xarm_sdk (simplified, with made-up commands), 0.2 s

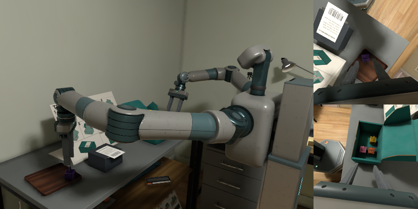R 605 -144 893, -1 43 -90, 100 2 0, 59. L 574 618 879, 0 0 -100, -72 69 0, 53. Camera -250 1096 1369, 60 -75 -27, -77 -63 5
right.set_servo_cartesian([604.7, -143.7, 893.3, 180.0, -25.7, 91.4])
right.set_gripper_position(390)
left.set_servo_cartesian([573.9, 618.0, 878.6, -179.9, 0.1, -133.8])
left.set_gripper_position(355)

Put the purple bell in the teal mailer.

right.set_servo_cartesian([604.7, -143.8, 893.3, 180.0, -25.7, 91.4])
left.set_servo_cartesian([573.8, 618.1, 871.6, -179.9, 0.1, -133.8])
